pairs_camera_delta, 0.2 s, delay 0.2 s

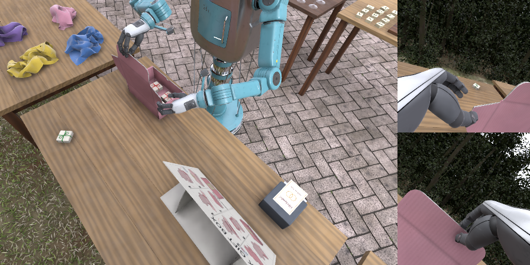R -284 -312 912, -43 78 46, -57 16 -81, 0, tips 15 40 124, 22 52 125, 1 51 126. L -128 -123 883, -72 -23 65, 62 -64 46, 44, tips 15 -17 124, 21 -76 125, 4 -76 125. Base. Camera 1669, 4 -55 -83

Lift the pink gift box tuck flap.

R: position x=+17 y=-7 z=+20 rotation rx=-12.3 ry=-10.8 rz=+6.8 thumb thumb_x=+5 thumb_y=+31 thumb_z=-16 index index_x=-3 index_y=-19 index_z=-10 middle middle_x=+4 middle_y=-14 middle_z=-8 | L: position x=+0 y=+0 z=+0 grip=-1 thumb thumb_x=+0 thumb_y=+0 thumb_z=+0 index index_x=+1 index_y=+0 index_z=+0 middle middle_x=+0 middle_y=+1 middle_z=+0
